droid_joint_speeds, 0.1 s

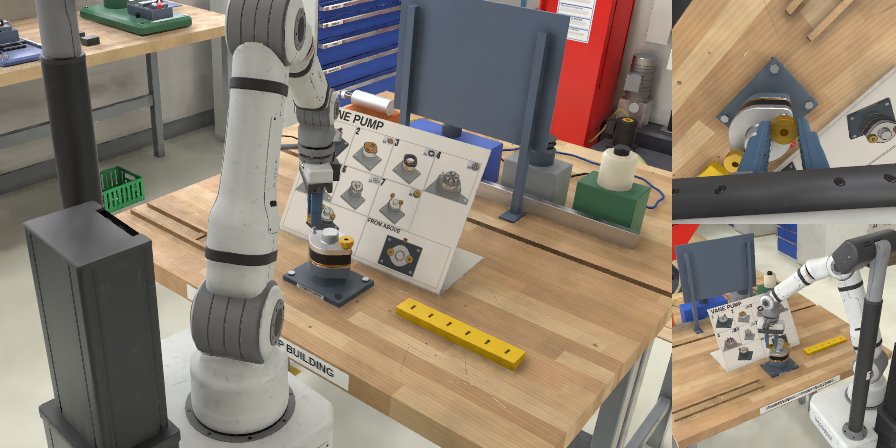R joints -33 15 116 0 49 -114, 435 246 990, 0 0 -100, 54 84 1, 26. Torso joints 481. Base. Camera -474 -720 1675, 63 62 -47, 72 -70 3

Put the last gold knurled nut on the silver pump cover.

[0.00, 0.03, 0.02, 0.00, -0.05, 0.00, 1.00, 0.000, 0.000, 0.000, 0.00]
